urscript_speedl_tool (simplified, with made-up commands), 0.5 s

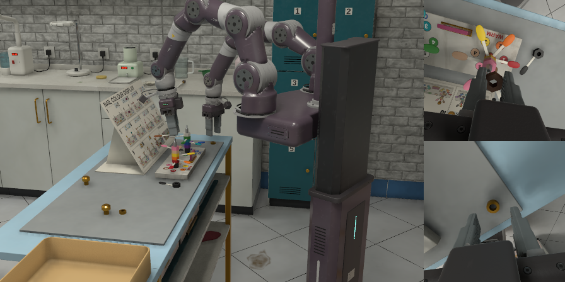R 1 636 2091, -1 100 1, 61 0 79, 44. L -136 526 1744, 16 99 -2, -13 0 -99, 23. Base. Camera 698, 0 31 95, 100 1 0

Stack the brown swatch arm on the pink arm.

right: speedl(in_tool([0.000, 0.000, 0.000, 0.00, 0.00, 0.00]), a=5)
right: rq_move(135)
left: speedl(in_tool([0.005, -0.011, 0.010, -0.01, 0.00, 0.11]), a=5)
left: rq_move(208)
set_base([0.000, 0.000, 0.000])
